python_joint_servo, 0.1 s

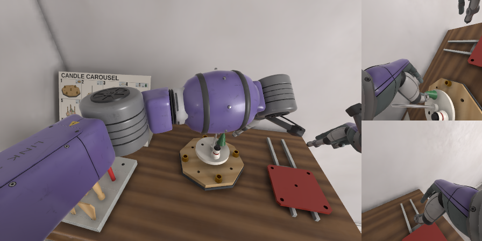R joints 131 72 -117 108 -139 47 -59, 599 -340 974, 44 39 -81, 66 -75 0, 22, tips 15 21 125, 15 73 126, 6 43 74, -10 40 66. L joints 112 -2 -86 73 40 -84 49, 606 -107 984, 17 33 -93, -93 35 -5, 18, tips 15 -23 124, 15 -70 125, 7 -43 74, -10 -40 66. Torso joints 418. Base. Head 9 36. Camera 177 13 1314, 80 12 -59, 15 -99 0
right.servo_j([2.284, 1.250, -2.047, 1.883, -2.420, 0.827, -1.025])
right.gripper.move(0.022)
right.move_thumb(0.015, 0.021, 0.125)
right.move_index(0.015, 0.073, 0.126)
right.move_middle(0.006, 0.043, 0.074)
right.move_ring(-0.010, 0.040, 0.066)
left.servo_j([1.957, -0.042, -1.498, 1.270, 0.703, -1.469, 0.849])
left.gripper.move(0.018)
left.move_thumb(0.015, -0.023, 0.124)
left.move_index(0.015, -0.070, 0.125)
left.move_middle(0.007, -0.043, 0.074)
left.move_ring(-0.010, -0.040, 0.066)
torso.move(0.418)
base.move(0.000, 0.000, 0.000)
head.move(0.155, 0.633)

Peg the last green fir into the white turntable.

right.servo_j([2.286, 1.251, -2.046, 1.884, -2.418, 0.829, -1.027])
right.move_index(0.015, 0.073, 0.125)
left.servo_j([2.042, 0.053, -1.427, 1.411, 0.812, -1.541, 0.808])
left.gripper.move(0.019)
left.move_thumb(0.015, -0.024, 0.124)
left.move_ring(-0.010, -0.040, 0.065)
torso.move(0.417)
